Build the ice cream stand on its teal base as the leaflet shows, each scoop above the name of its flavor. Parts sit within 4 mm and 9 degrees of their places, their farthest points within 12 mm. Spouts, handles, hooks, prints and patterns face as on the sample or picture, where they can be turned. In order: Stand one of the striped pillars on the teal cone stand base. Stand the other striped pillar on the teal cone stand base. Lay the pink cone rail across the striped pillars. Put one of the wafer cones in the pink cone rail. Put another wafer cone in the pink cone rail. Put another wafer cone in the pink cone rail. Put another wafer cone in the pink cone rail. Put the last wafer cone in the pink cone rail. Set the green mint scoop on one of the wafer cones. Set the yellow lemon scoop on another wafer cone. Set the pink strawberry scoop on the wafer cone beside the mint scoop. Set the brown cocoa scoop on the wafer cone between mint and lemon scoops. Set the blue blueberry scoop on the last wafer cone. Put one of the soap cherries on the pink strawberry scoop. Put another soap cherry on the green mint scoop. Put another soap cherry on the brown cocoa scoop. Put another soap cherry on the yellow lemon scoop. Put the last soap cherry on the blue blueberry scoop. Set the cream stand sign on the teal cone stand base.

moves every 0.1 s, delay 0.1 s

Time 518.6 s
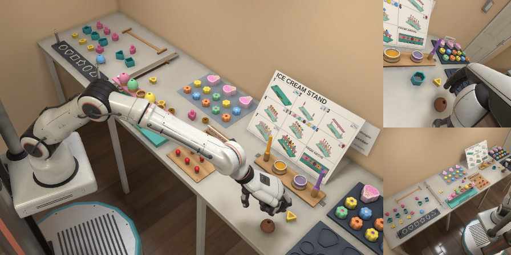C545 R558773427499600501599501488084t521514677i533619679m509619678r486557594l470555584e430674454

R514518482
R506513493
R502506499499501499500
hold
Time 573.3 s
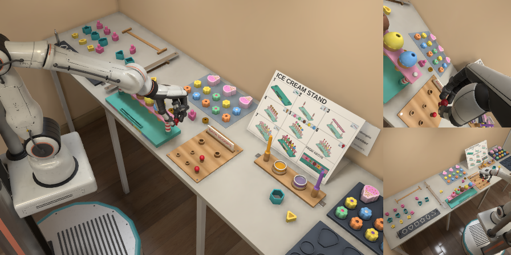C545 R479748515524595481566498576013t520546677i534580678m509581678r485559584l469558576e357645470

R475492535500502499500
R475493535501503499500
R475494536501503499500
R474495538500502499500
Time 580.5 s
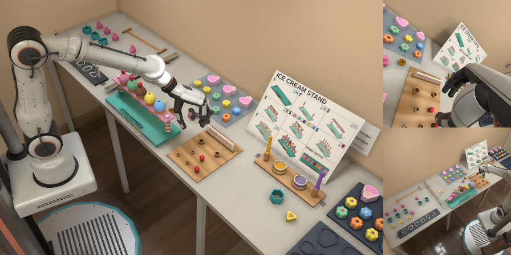C545 R499757512506596474597500524052t521529677i534603678m509603678r486557594l470555584e379646478

R518539481499504499500
R511537489
R504528495500501499500
R500516499
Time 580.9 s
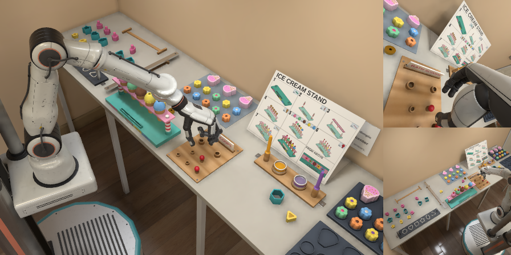C545 R506773504504596473598501519052t521529677i534603678m509603678r486557594l470555584e392649482

R499506500
hold
hold
hold
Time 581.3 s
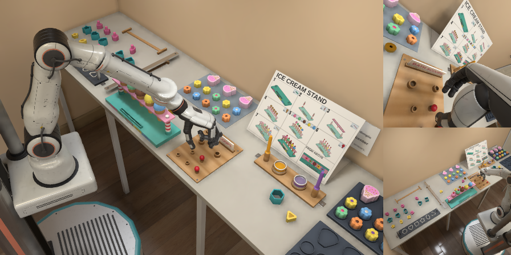C545 R506776504505596474598500519052t521529677i534603678m509603678r486557594l470555584e394650483

hold
R499499500
hold
R499499500
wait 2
R500505496t500505500i500497500m500497500
R501512492t500507500i500494500m500495500
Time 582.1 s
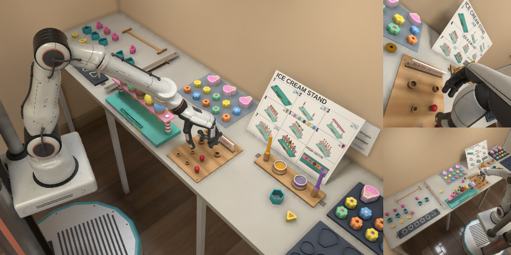C545 R506776505505596473598500519052t521529677i534603678m509603678r486557594l470555584e394650483

R501519490499500499500t500507500m500495500
R501521491t500506500i500494500m500495500
R500522495500499500500t500506500i500494500m500495500
R499520498t500506500i500494500m500495500
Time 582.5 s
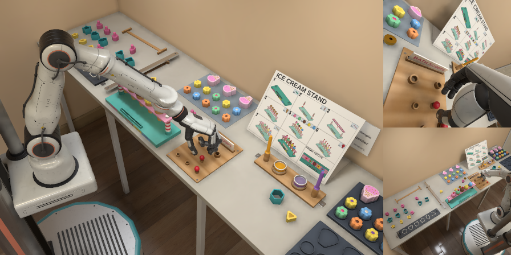C545 R507784501506596473598500519038t522537677i534597678m509597678r486557594l470555584e399652483

R499515499t500506500i500494500m500495500
R499509499t500506500i500494500m500495500
R499504500t500506500i500494500m500495500
Rt500506500i500494500m500495500
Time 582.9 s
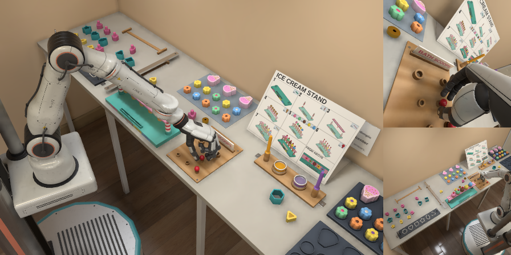C545 R507791501505596473598500520023t522545677i534589678m509590678r486557594l470555584e403654484

Rt500506500i500494500m500495500
Rt500501499i500499499m500495500
Rm500495500
Rm500495500
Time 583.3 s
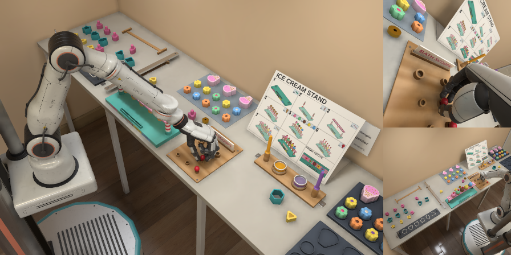C545 R507791501506596473598500520014t521548677i534585678m509583678r486557594l470555584e403654485

Rt500504499i499498499m500500499
Rt500507499i499497500m500500499r500501497l501500498
Rr500500496l501500496
Rt500505499r500500496
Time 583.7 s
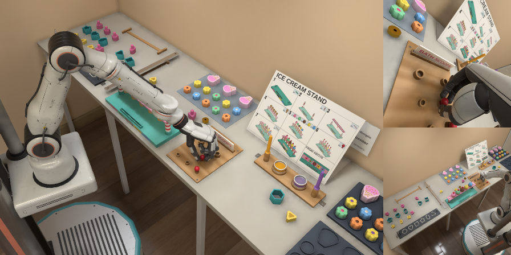C545 R507791501506596473598500520013t521549677i534585678m509582678r486557593l470555584e403654485

Rm500498499r500500496l500501497
Rr500501497l500501498
R500498499
R500490499
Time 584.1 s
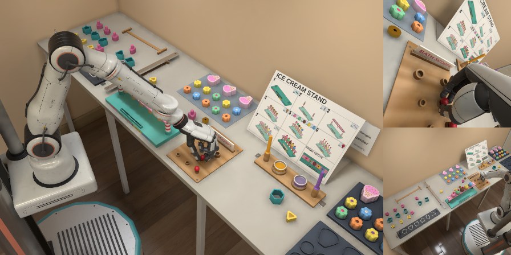C545 R507791501506596473598500520013t521549677i534585679m509582678r486557588l470556579e403654485

R499480500r500501498l500500499
R497467501500500499500
R495457503l501501499
R490451508500499499500l501501499
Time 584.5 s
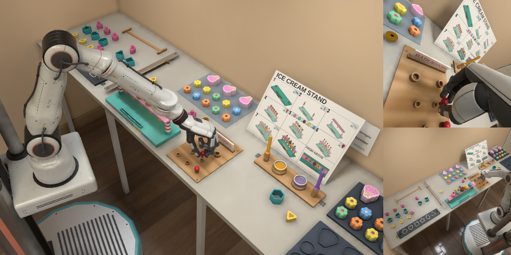C545 R507783501506596473598499520013t521549677i534585679m509582678r486558586l469557578e398651483

R486451513500498499500t500505498i500496498r499501499l501501499
R479454519500497498500r499501498l500500499
R474460525501496497500l500500499
R469469529501495497500
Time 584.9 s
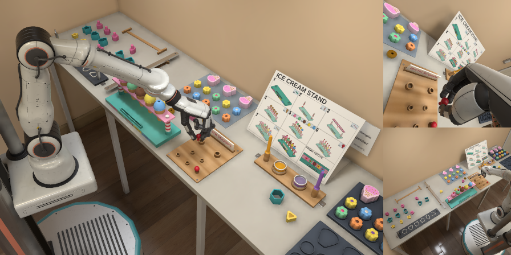C545 R501762507510596473597496523013t521549677i534584678m509582678r486559585l470558577e381646479

R465476533500494496500
R462483536500494496500
R461487537501494496500
R461490537501493496500
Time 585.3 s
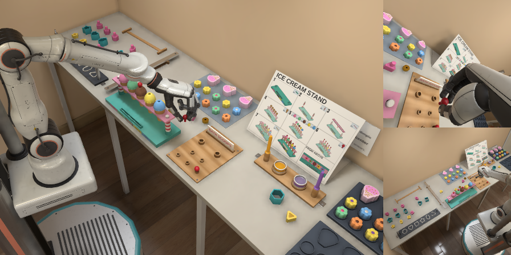C545 R487751521520595475595488531013t521549676i534584678m509582678r486559584l469558577e367645473

R461491537501493496500
R462491537501494496500
R461491538502494496500
R461493538501493497500
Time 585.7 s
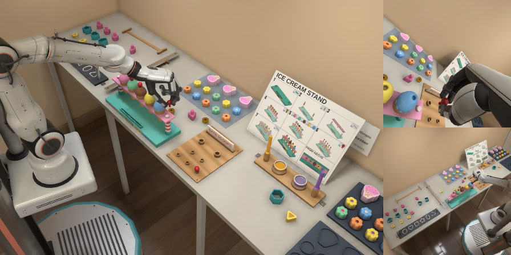C545 R471746537530593479590480539013t521549676i534584678m509582678r486559584l469558577e360645466

R461494538501493496500
R462499537501494496500
R465504533501494497500
R476510524501495498500
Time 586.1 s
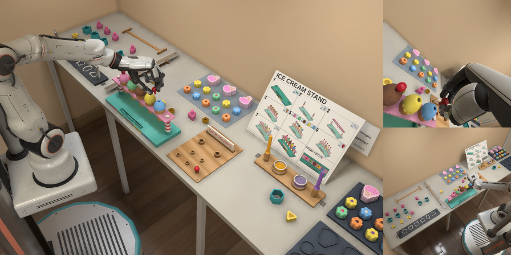C545 R454743554539590483584473547013t521549676i534584678m509582678r486559584l469558577e361645463

R488513513
R495509505
hold
hold
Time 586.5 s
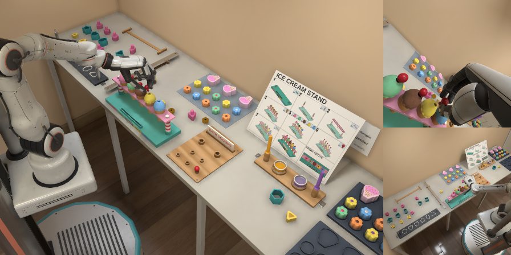C545 R447747561542590485581470550013t521549676i534584678m509582678r486559584l469558577e364645466

hold
hold
hold
R501500499
hold
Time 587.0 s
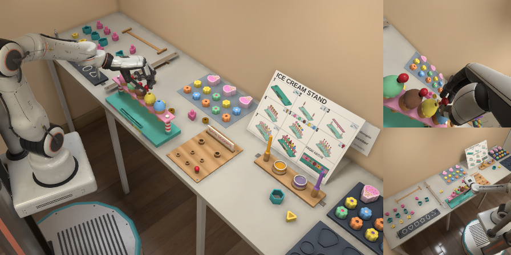C545 R447747561541590485581471550013t521549676i534584678m509582678r486559584l469558577e363645466

hold
hold
R503501500499500503500
R505503502498500506500
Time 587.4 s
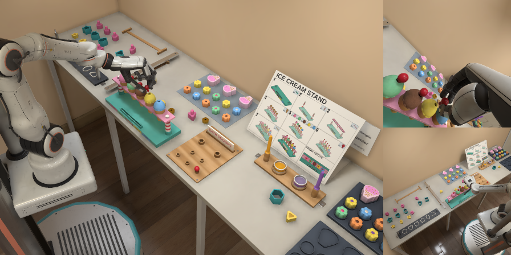C545 R447747561541590485581471551013t521549676i534584678m509582678r486559584l469558577e363645466

R504503502498500505500
R501503500
R500504499
R500506499
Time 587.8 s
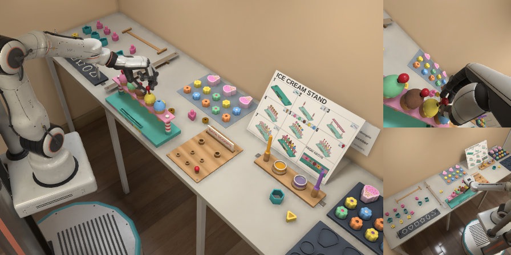C545 R448749562536592483583477551013t521549676i534584678m509582678r486559584l469558577e364645469

R500508499
R500508499
R500505499
hold
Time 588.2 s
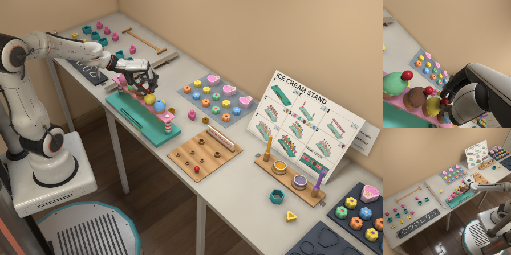C545 R449753562536592483583477551013t521549676i534584678m509582678r486559584l469558577e365645471

hold
Rt501504499i499498499
R500499499t500501500i500499500m500499500
Rt500499500i500501500m500501500
Rt500499500i500501500m500502500
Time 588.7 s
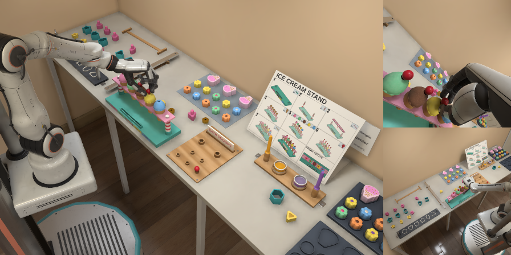C545 R449753562536592483583477551014t521549677i534585678m509582678r486559584l469558577e365645471

R500499499t500498500i500502500m500502500
Rt500497500i500503500m500503500
Rt500494500i500506500m500507500r500499502l500500501
Rt500490500i500511500m500512500r500500503l500499502
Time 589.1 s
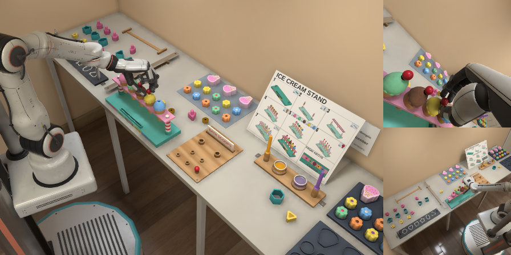C545 R448752562536592483583477551020t521546677i534588678m509586678r486559584l469558577e365645471

Rt500486500i500515500m500515500r500500503
Rt500488500i499510500m500512500r500500503l500500502
Rr500500503l501500502
Rr500500503l501500502
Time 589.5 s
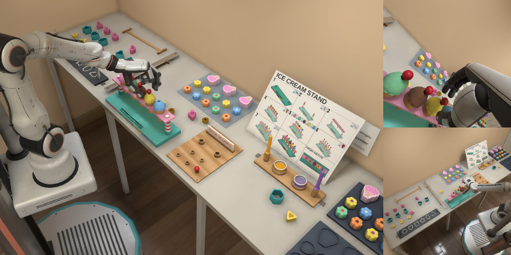C545 R448752562536592483583477551050t521531677i534602678m509602678r486559588l469557579e365645471

Rr500500503l501500502
Rr500500503l500500502
R500498499r500499502l500500502
R500491499r500499502
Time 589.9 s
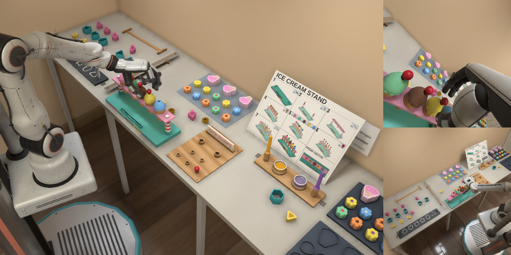C545 R448752562536592483583477551052t521529677i533602678m509603678r486559592l469557582e365645471

R501483498l501499501
R505479492r500499501l501499501
R511479483500499501500l501499501
R520486470499498503500
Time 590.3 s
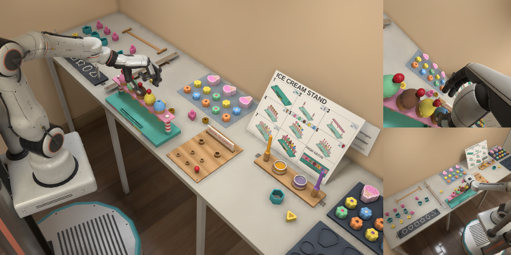C545 R450745560536592483583477551052t521529677i533602678m509603678r486557594l469556584e363645467

R527495460498497504500
R530501455499497503500
R531504454499497503500l500500501
R531506454498497503500
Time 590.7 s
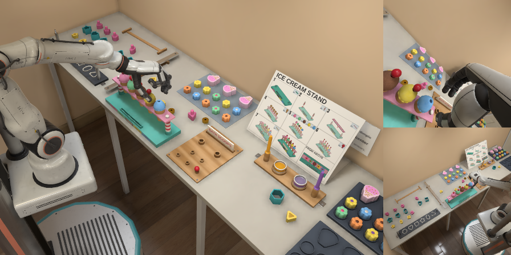C545 R461744543531594483581483556052t521529677i533603678m509603678r486557594l470555584e356646460

R530507456498497503500
R526507461498498502500
R522505466499499502500
R520505468499499502500
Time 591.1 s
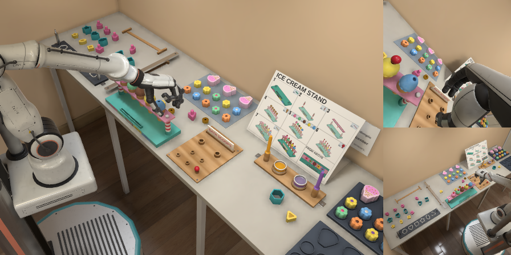C545 R474748525527595482580489559052t521529677i533603678m509603678r486557594l469555585e352646464

R520504469498498501500
R520504471498498501500
R519505471498498502500
R520508469498498502500
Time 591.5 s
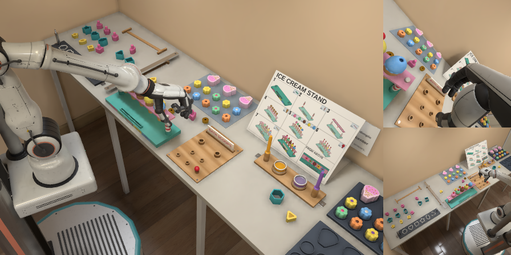C545 R482750512524595482578492562052t521529677i533603678m509603678r486557594l469555585e355645469

R521511468498498502500
R522515467499498502500
R523523465498498502500
R522531467498498502500
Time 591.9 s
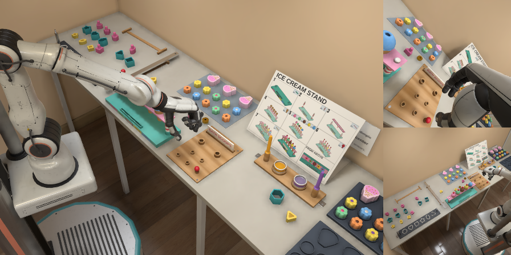C545 R492755499521596481576496564052t521529677i533603678m509603678r486557594l469555585e365645472

R517539474498498502500
R511540482
R504531491
R500521497
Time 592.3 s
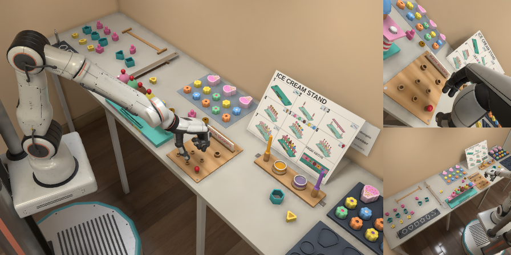C545 R499772488518596480575500566052t521529677i533603678m509603678r486557594l469555585e382646473

R499509501
hold
hold
hold
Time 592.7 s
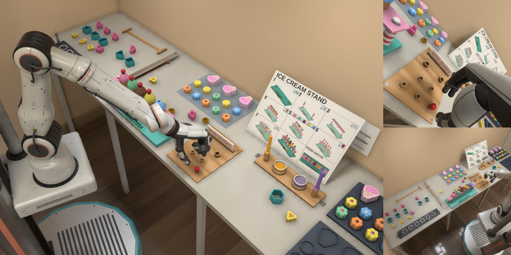C545 R499776488519596479575500566052t521529677i533603678m509603678r486557594l469555585e386647473

R499499500
hold
R499499500
R499499501
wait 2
R501506498t501502500m500499500
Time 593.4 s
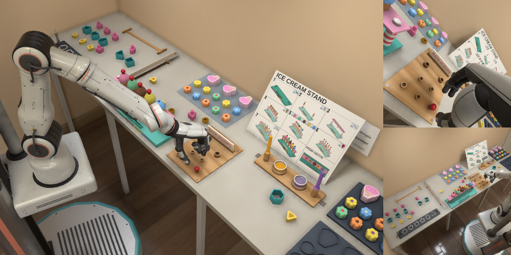C545 R498776489519596479575500566052t521529677i533603678m509603678r486557594l469555585e385647473

R504513496t501505500i500496500m500495500
R506520494500500501500t500505500
R505522494t500505500i500496500m500495500
R502522497t500504500i500496500m500495500
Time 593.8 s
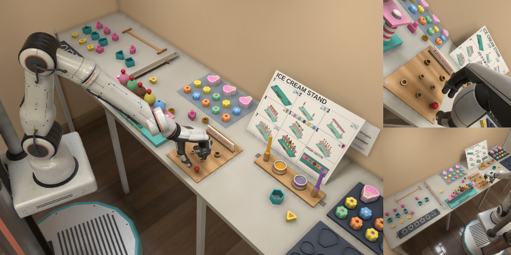C545 R500781487518596479575500566044t522534677i533599678m509599678r486557594l469555585e391648473

R501519499t500504500i500496500m500495500
R500515500t500504500i500496500m500495500
R499510499t500504500i500496500m500495500
Rt500504500i500496500m500495500
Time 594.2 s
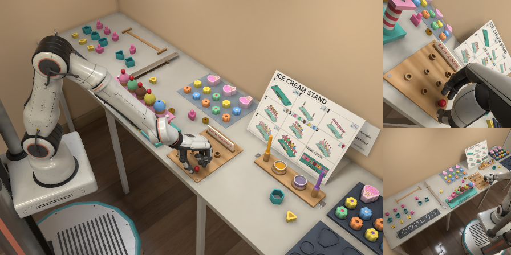C545 R501790487518596479575500566034t521538677i533595678m509593678r486557594l469555585e398651473

R499500500t500505500i500496500m500495500
Rt500504500i500496500m500495500
Rt500505500i500496500m500495500
Rt500505500i500496500m500495500
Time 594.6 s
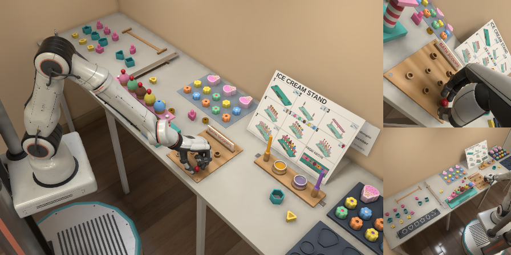C545 R501791487518596479575500566023t522544677i533589678m509587678r486557594l469555585e399651473

Rt500505500i500496500m500495500
Rt499500500i500496500m500495500
Ri500496500m500500499
Ri500495500m500501499
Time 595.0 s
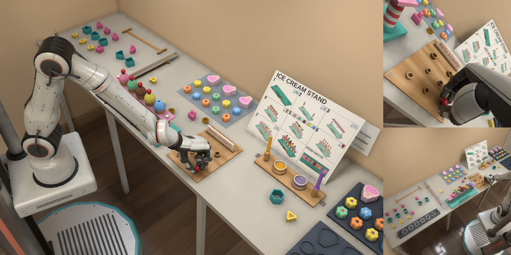C545 R501791487518596479575500566015t522547677i533584678m509582679r486557594l469555585e399651473

Ri500495500
Rt501505499i500500499m500498500l501500499
Rt501508498i500500499m500496499r500500496l501501496
hold
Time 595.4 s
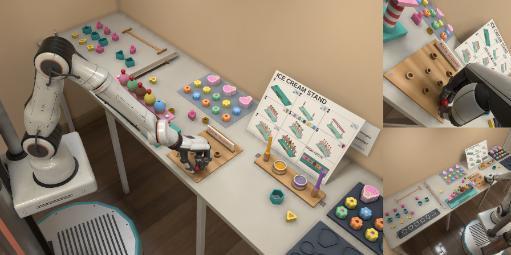C545 R501791487518596479575500566015t521546677i534581678m509582678r486557594l470555585e399651473

Rt501505498i499498499m500497499r500500496l501500496
R499498499t500504499r500501496l500501497
R499491500l500501497
R499481500i500498500
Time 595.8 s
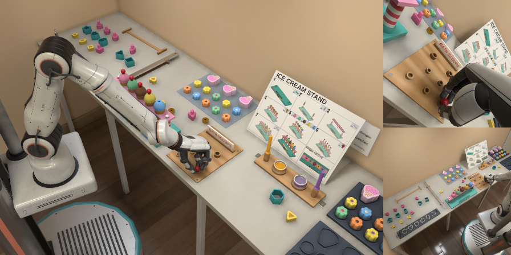C545 R501791486518596479575500566013t522547676i533583678m509582678r486557588l470556580e399651473

R499471501r500501499
R498465503
R495460507t500505499
R492454512500500499500t500506499r499501499
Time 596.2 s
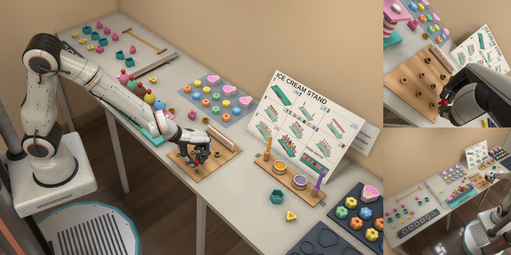C545 R501780487518596479575500566013t522547677i534582678m509582678r486558586l470557578e390648473

R487453519500500498500m500497499r499501498l500500499
R482458526501500498500i499497499
R478466533501500498500l501500499
R476473538500500498500
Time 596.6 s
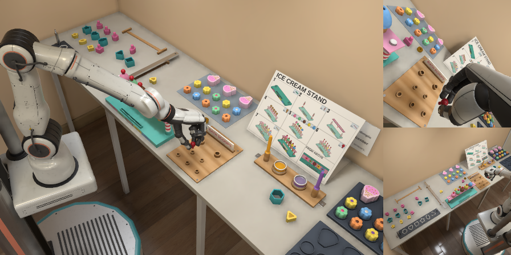C545 R495761495521596480575497566013t522548677i534582678m509582678r485559585l469557577e373645473

R476481538500500498500
R477487536
R477491534501500498500
R478493533501500498500
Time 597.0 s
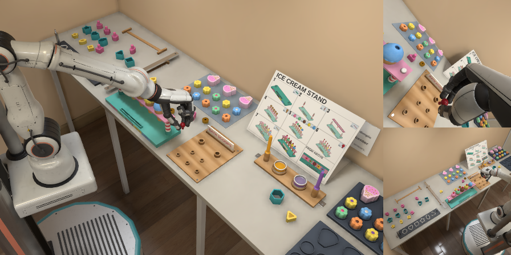C545 R485751511525595479575495566013t522548677i533582678m509582678r485559585l470557577e360645471

R478493534501499498500
R477493535500499498500
R475493538500500498500
R474493541501500498500
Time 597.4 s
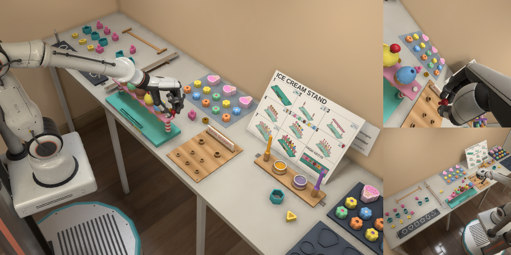C545 R476748526529593479574492567013t522548677i533582678m509582678r485559585l469557577e355646466

R472495543501500498500
R474497540501500498500
R480500531501500498500
R487503520
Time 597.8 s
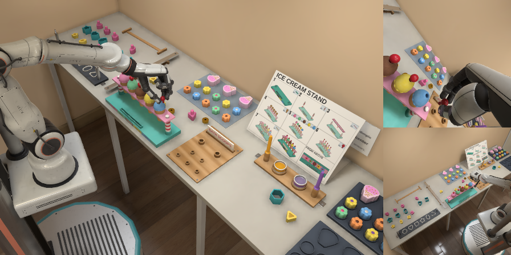C545 R464745544533592479574488566013t522548677i533582678m509582678r485559585l469557577e357646463

R494503509
hold
Rt500504499i500498500r500500499
hold
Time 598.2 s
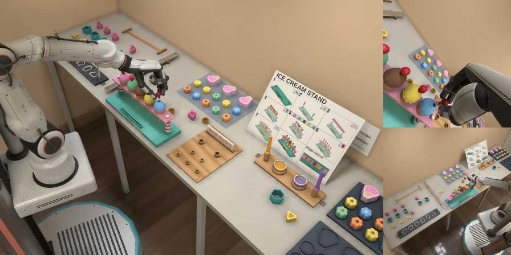C545 R461746549534592479574487566013t522548677i533582678m509582678r485559585l469557577e359645464

Ri500498499r500500501
R500500499l501500501
R500502499499500501500
R499506500498500503500
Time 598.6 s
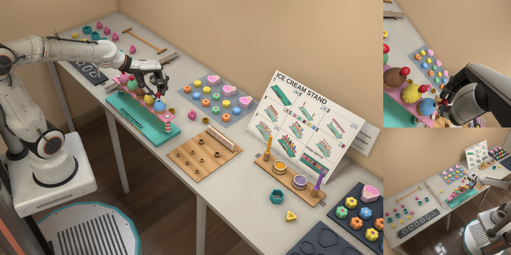C545 R461746549534592480574487566013t522547677i534582678m509582678r486559585l470557577e359645464

R499509501498500503500
R499509500
R499508499
R500508499
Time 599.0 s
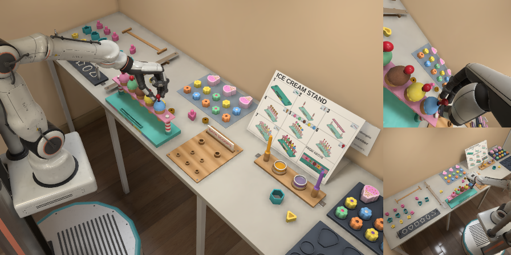C545 R460750549531592477574491566013t522547677i534582678m509582678r486559585l470557577e361645466

R500507499
hold
hold
hold
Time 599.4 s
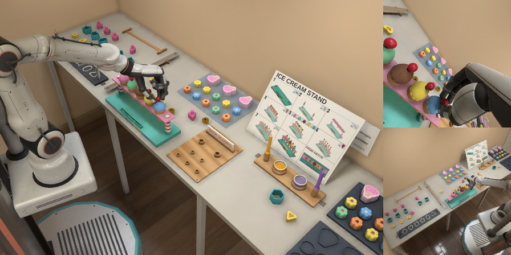C545 R460752549531592477574491566013t521547677i534582678m509582678r486559585l470557577e362645467

hold
hold
R501500499
R501500498
hold
